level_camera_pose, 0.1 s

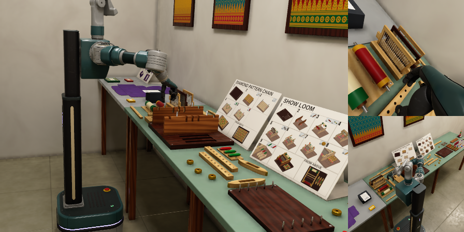R -14 447 2145, -1 100 0, 77 1 64, 52, tips 15 13 125, 24 80 125, 7 80 125, -10 40 66, -21 39 60. Base. Camera 1348, 1 25 97, 100 -5 0
R496612786499600500577501564052t500500500i500500500m500500500r500500500l500500500 B500500500

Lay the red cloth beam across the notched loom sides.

R492614800500600501586500551051i500499500m500499500
